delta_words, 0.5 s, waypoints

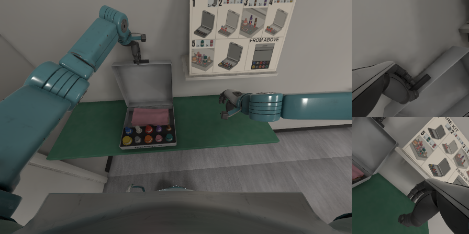R 211 398 341, -1 98 20, -1 -20 98, 49, tips 15 15 125, 21 79 125, 4 79 125. L -198 321 600, 0 100 3, 8 3 -100, 13, tips 15 -33 124, 21 -61 125, 4 -60 125. Base. Camera 662, 0 81 59, 100 0 0

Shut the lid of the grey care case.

Rt500500500i500500500m500500500 L right 0 tipaway 0 close 11t501492498i499508499m500503500
